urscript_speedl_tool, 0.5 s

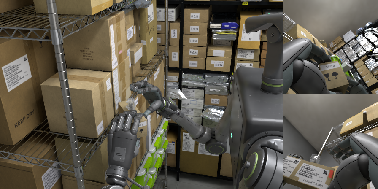R -25 539 991, -60 0 -80, 0 -100 0, 113, tips 18 -11 147, 25 119 149, 5 120 149, -15 120 145, -33 118 125. L -31 536 843, 27 1 96, -3 100 0, 62, tips 19 -14 148, 24 -94 150, 5 -94 149, -15 -94 144, -33 -91 130. Camera 1821, -2 44 90, 100 3 0

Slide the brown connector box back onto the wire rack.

speedl(in_tool([-0.001, -0.001, 0.082, 0.00, 0.03, 0.04]), a=5) # right
rq_move(72) # right
set_thumb([0.000, 0.017, 0.002]) # right
set_index([0.000, -0.035, 0.000]) # right
set_middle([0.000, -0.035, 0.000]) # right
set_ring([0.001, -0.034, 0.001]) # right
set_little([0.001, -0.026, 0.006]) # right
speedl(in_tool([0.000, 0.000, -0.001, 0.00, 0.00, 0.00]), a=5) # left
rq_move(149) # left
set_thumb([0.000, 0.000, 0.000]) # left
set_index([0.000, 0.000, 0.000]) # left
set_middle([0.000, 0.000, 0.000]) # left
set_ring([0.000, 0.000, 0.000]) # left
set_little([0.000, 0.000, 0.000]) # left
